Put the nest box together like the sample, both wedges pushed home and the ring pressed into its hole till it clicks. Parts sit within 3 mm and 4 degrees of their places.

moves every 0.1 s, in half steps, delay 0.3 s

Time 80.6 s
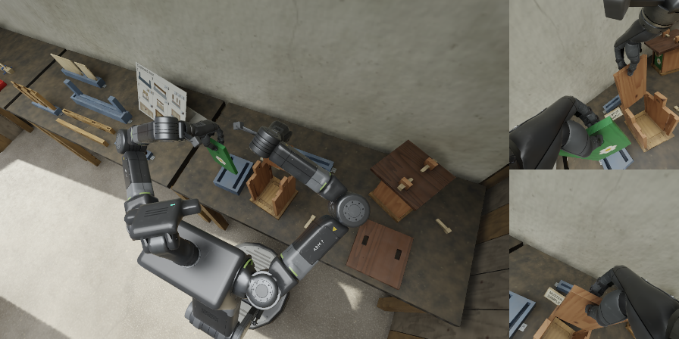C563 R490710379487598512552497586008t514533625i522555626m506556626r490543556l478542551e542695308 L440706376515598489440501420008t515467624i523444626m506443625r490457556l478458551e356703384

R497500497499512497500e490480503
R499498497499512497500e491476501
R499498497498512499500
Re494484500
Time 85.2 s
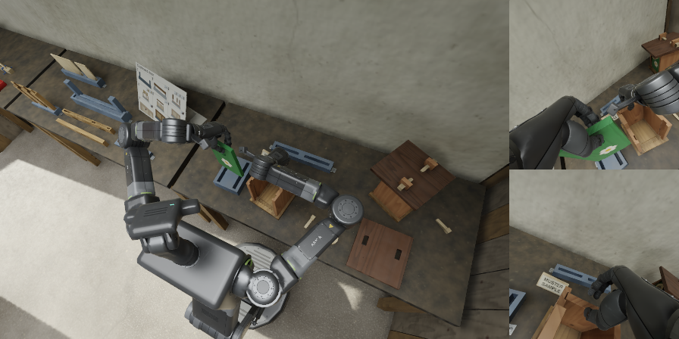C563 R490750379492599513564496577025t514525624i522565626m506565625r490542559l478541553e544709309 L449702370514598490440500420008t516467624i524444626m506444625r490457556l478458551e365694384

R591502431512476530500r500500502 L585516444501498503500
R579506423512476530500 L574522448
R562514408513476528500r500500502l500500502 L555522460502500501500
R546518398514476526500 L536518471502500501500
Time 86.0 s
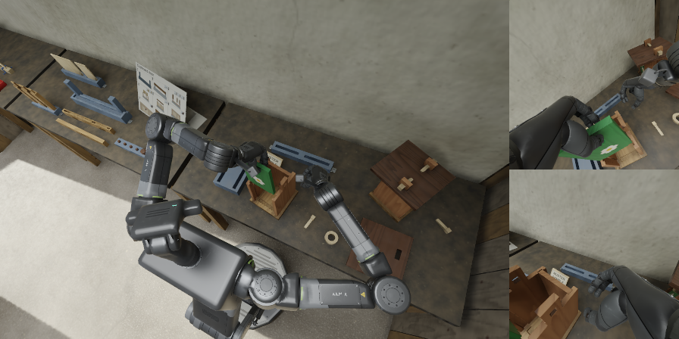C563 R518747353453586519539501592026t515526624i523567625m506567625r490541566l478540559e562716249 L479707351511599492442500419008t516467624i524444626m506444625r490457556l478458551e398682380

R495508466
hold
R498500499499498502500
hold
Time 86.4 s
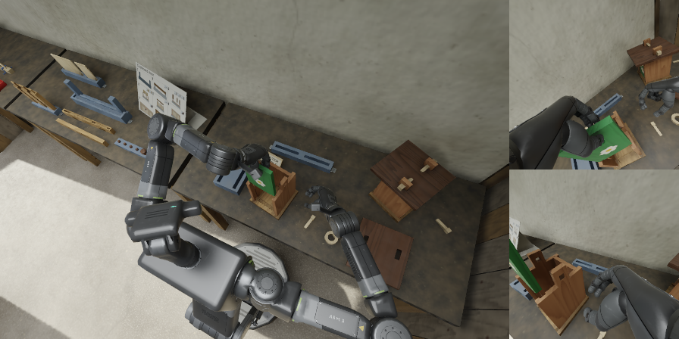C563 R519751335442580519530499595026t515526624i523567625m506567625r490540566l479539560e557713226 L480707350511599493442500419008t516467624i524444626m506444625r490457556l478458551e399682380

hold
Lt503476491m499511494
hold
hold
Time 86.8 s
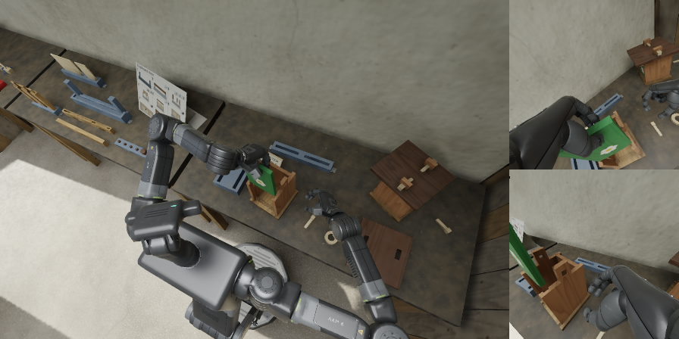C563 R519751334441579518529500596026t515526624i523567625m506567625r490540566l479539560e556713224 L480707350511599493442500419008t516467624i524444626m506444625r490457556l478458551e399682380

hold
hold
hold
R495498502 L495498502
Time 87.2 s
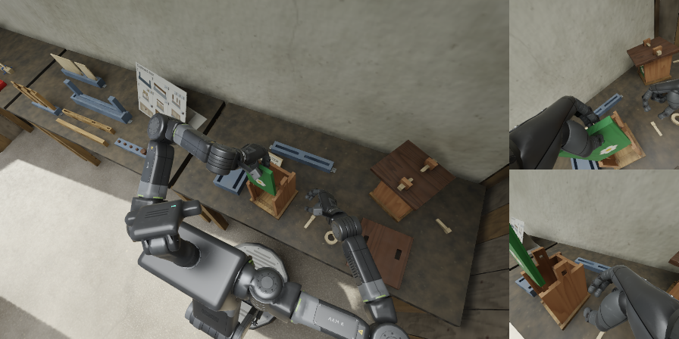C563 R519751333441579518529500596026t515526624i523567625m506567625r490540566l479539560e556713225 L480707350511599493442500419008t515467624i524444626m506444625r490457556l478458551e400682380

R494498504 L494498504
hold
hold
hold
L496510499500502500500
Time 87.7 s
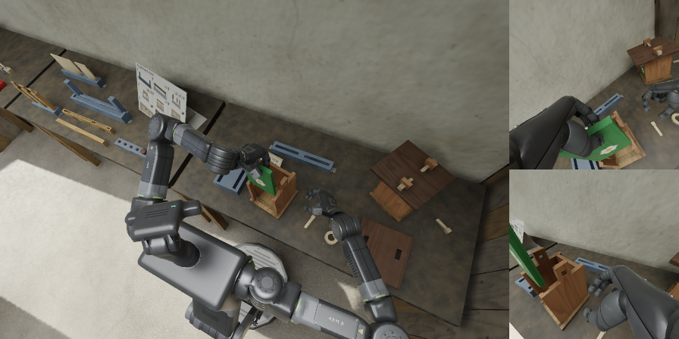C563 R519751334441579518529500596026t515526624i523567625m506567625r490540566l479539560e557713225 L480707350511599493442500419008t515467624i524444626m506444625r490457556l478458551e399682380

L494522500502504501500
L493520502
hold
hold
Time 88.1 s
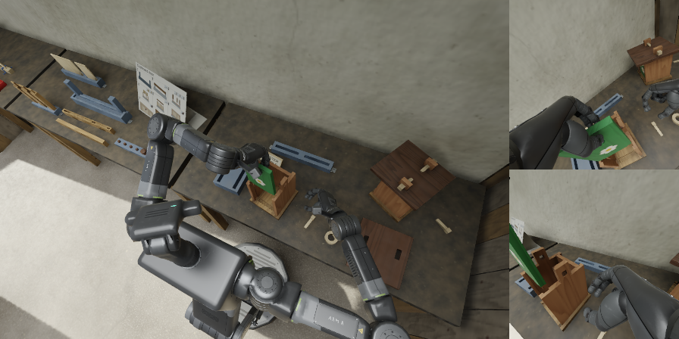C563 R519751334441579518529500596026t515526624i523567625m506567625r490540566l479539560e557713225 L480708350511599493441500419008t515467624i524444626m506444625r490457556l478458551e399683380

R496498499
hold
hold
hold
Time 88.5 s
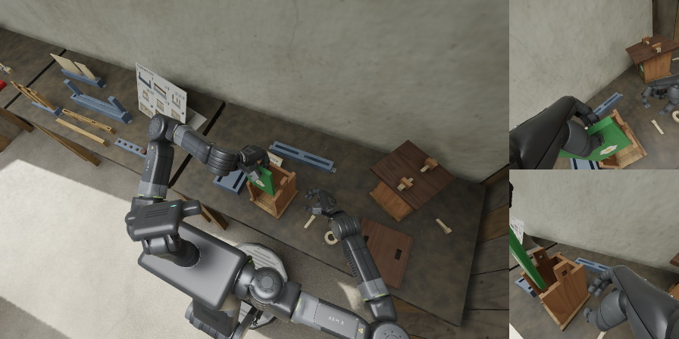C563 R519751334441579518529500596026t515526624i523567625m506567625r490540566l479539560e557713225 L479711351511599493440501420008t515467624i524444626m506444625r490457556l478458551e398685381

L498510499
L501522498
L499530497
L498526499
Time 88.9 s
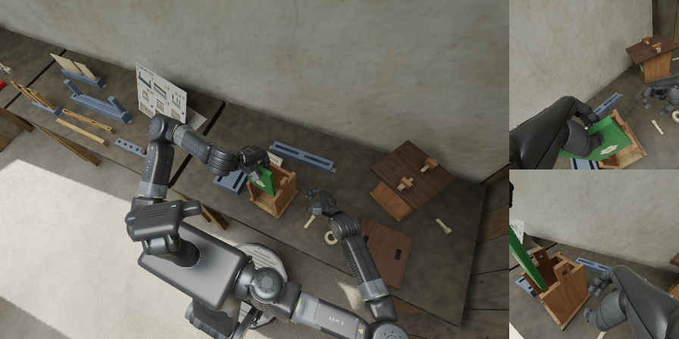C563 R519751334441579518529500596026t515526624i523567625m506567625r490540566l479539560e557713225 L479711351511599493440501420008t515467624i524444626m506444625r490457556l478458551e398685381

L496516501
Lt502476491
L496498499
hold
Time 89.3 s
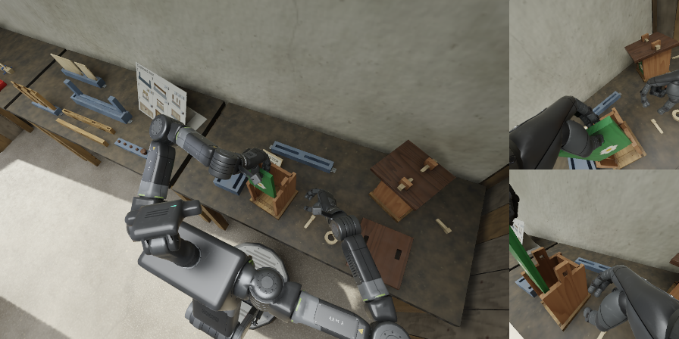C563 R519751334441579518529500596026t515526624i523567625m506567625r490540566l479539560e557713225 L480716350511599493440501420008t515467624i524444626m506444625r490457556l478458551e399687382

hold
L498520499
L497542501
L497568501e498536512
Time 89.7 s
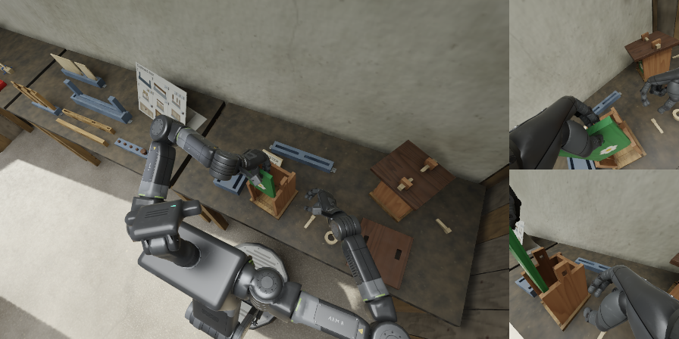C563 R519751334441579518529500596026t515526624i523567625m506567625r490540566l479539560e557713225 L480717350511599493440501420008t515467624i524444626m506444625r490457556l478458551e399688382

L497578501e498536510
L496588499
L496588499
L496586499
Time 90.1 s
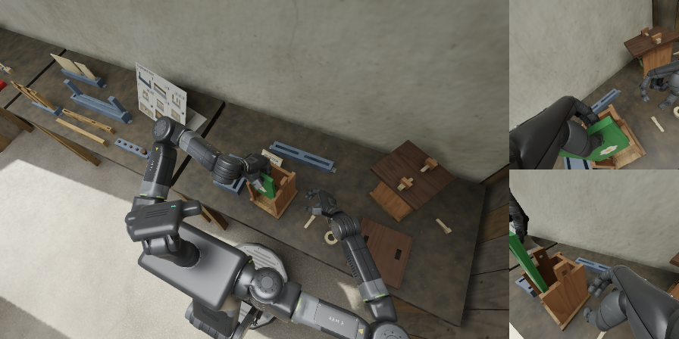C563 R519751334441579518529500596026t515526624i523567625m506567625r490540566l479539560e557713225 L480726350511599493440501420008t515467624i524444626m506444625r490457556l478458551e399692383

L498586499
L497586501
L497582501e501544504
L496566501
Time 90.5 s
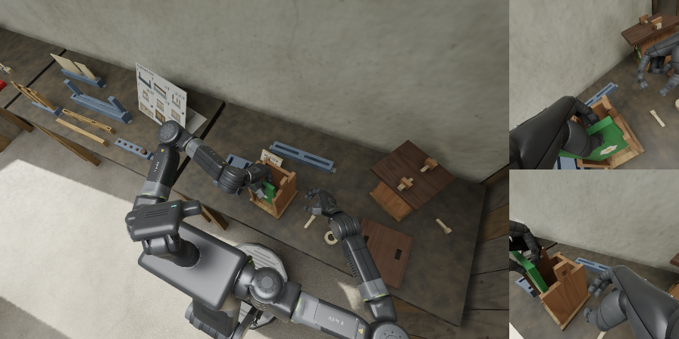C563 R519751334441579518529500596026t515526624i523567625m506567625r490540566l479539560e557713225 L480744350511599493440501420008t515467624i524444626m506444625r490457556l478458551e399701385

L496550499
L496534499
L498522499
L498510499
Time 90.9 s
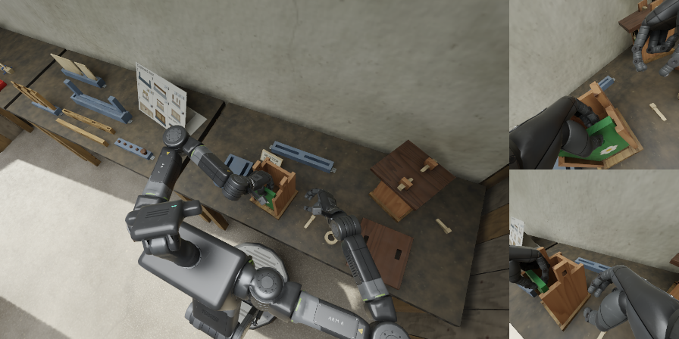C563 R519751334441579518529500596026t515526624i523567625m506567625r490540566l479539560e557713225 L480759350511599493440501420008t515467624i524444626m506444625r490457556l478458551e399710386

hold
hold
L496502501t501488496i498507497m500505497
L497504501t501500500i500501500m500501500
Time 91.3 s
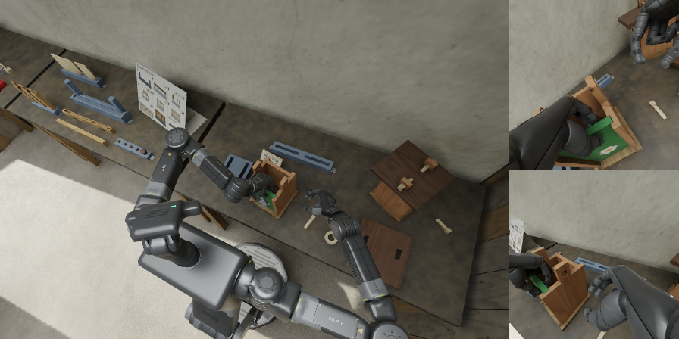C563 R519751334441579518529500596026t515526624i523567625m506567625r490540566l479539560e557713225 L480763350511599493440501420008t515467624i524444626m506444625r490457556l478458551e399714386

Lt500501500i500499500m500499500
R497498503 L498500499t500501500i500498500m500498500
R495500513500494494500 L496476499t500501500i500497500m500497500
R495502526503486486500 L498448499t500502500i500497500m500497500
R497508544507476481500 L497420501t500507500i500490500m500492500r500501504l500501501
R505516555510474478500 L497406501t500505500i500492500l501502505e499442497
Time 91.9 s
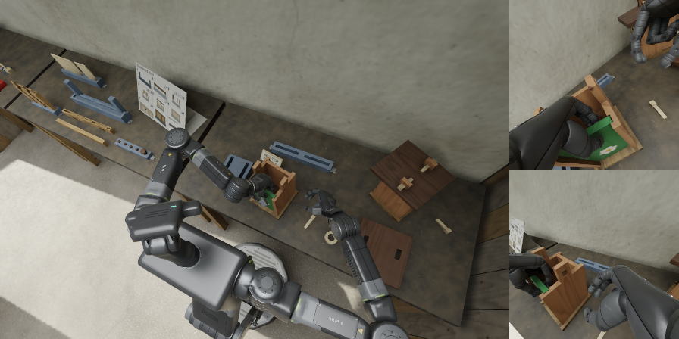C563 R519751334441579518529500596026t515526624i523567625m506567625r490540566l479539560e557713225 L480764350511599493440501420012t515469625i524443626m506442625r490457556l478458551e399714386

R536534547512484485500 L497398501t500502500r500502507l500501504e498432495
R568550525511500493500 L497398501l500501503
R589564490506514500500 L499414497r500500503l500500502
R591566461499522502500 L498434495r500500502
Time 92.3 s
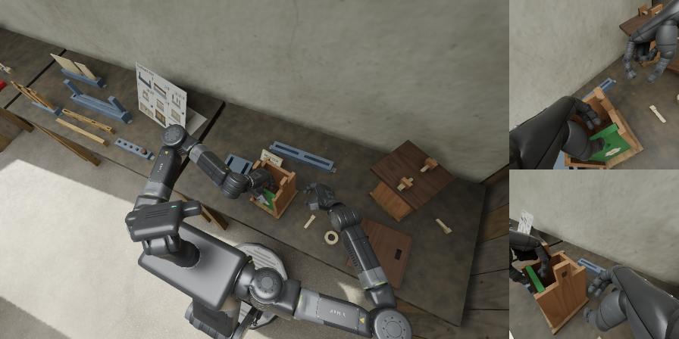C563 R519753341448584514515494599026t515526624i523567625m506567625r490540566l479539560e560716235 L480751350511599493440501420025t515474625i524434626m506435625r490458559l478460553e399707386

R583564441494526504500 L497464497r500500502l500500502
R576562432492526505500
R567562427490524505500 L495498502r500500502l500500502
R564560425489522502500 Lr500501501
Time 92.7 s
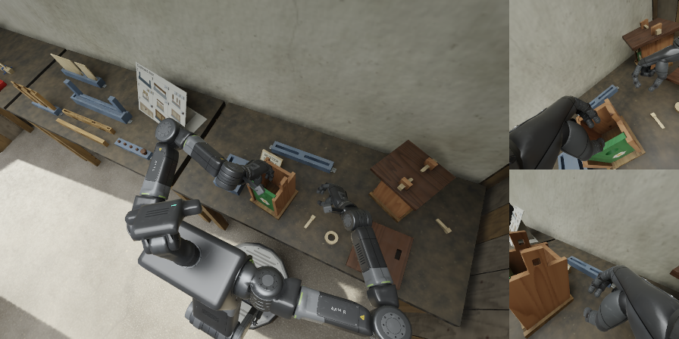C563 R535765342450585520520489597026t515526624i523567625m506567625r490540566l479539560e559717232 L480734350511599493440501420026t515474625i524433626m506433625r490459563l478460556e399696385

R551548436490518503500 Ll501500501
R537534452493514502500
R519518473496508501500 Ll501501501
hold
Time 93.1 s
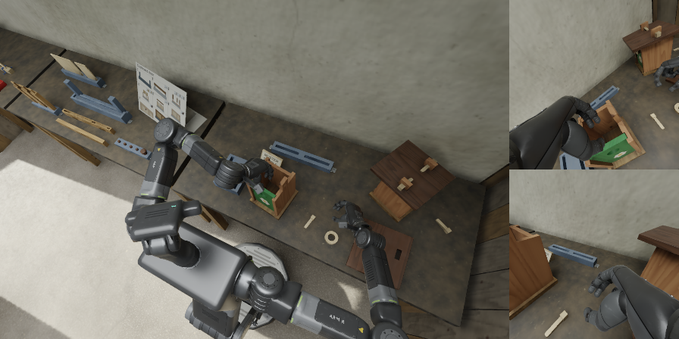C563 R547776330451584522534495594026t515526624i523567625m506567625r490540566l479539560e555713222 L480732350511599493440501420026t515474625i524433626m506433625r490459565l478460558e398696384

hold
hold
hold
L498498499
